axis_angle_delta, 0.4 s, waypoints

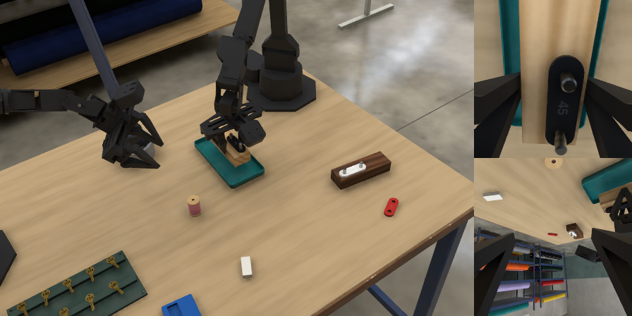R 244 -48 996, 44 56 -70, -78 63 1, 66. L 210 165 859, -10 2 -99, 13 99 1, 45. Camera 951 -354 1643, -60 43 -67, 63 77 -7

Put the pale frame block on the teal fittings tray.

right position: 0.0 0.0 0.0; rotation: 0.85 0.20 -0.48 0.1
left position: 0.0 -0.3 -1.9; rotation: -0.20 -0.92 0.34 1.2; gripper: 3.5
